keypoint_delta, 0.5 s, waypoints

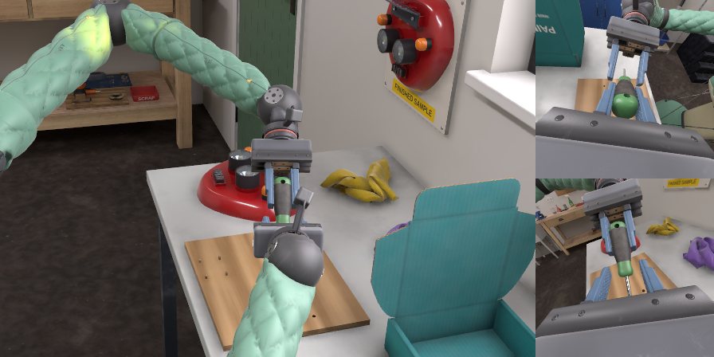R 51 659 1072, -4 27 96, 100 1 4, 50. L 49 640 1120, 4 52 -85, -100 0 -4, 31. Camera 1608, 2 47 88, 100 -4 0

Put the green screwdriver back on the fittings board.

R500502504500499501500499501 L501499500531501501468501498
